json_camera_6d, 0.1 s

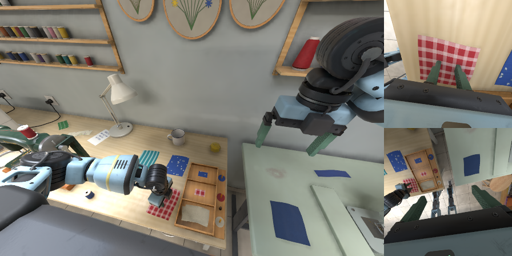R 231 45 318, 0 76 65, 97 15 -17, 110. L -128 333 594, -1 76 65, 37 -61 71, 34. Base. Camera 652, 0 -76 -65
{"right": {"position": [0.231, 0.045, 0.318], "rotation": [0.225, -0.631, 0.742, 0.974, 0.147, -0.170], "gripper": 0.110}, "left": {"position": [-0.128, 0.333, 0.594], "rotation": [-0.930, -0.246, 0.273, 0.368, -0.605, 0.706], "gripper": 0.034}, "base": [0.000, 0.000, 0.000]}

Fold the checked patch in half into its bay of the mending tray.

{"right": {"position": [0.231, 0.044, 0.318], "rotation": [0.225, -0.632, 0.742, 0.974, 0.147, -0.170], "gripper": 0.110}, "left": {"position": [-0.128, 0.335, 0.596], "rotation": [-0.930, -0.246, 0.273, 0.368, -0.605, 0.706], "gripper": 0.029}, "base": [0.000, 0.000, 0.000]}
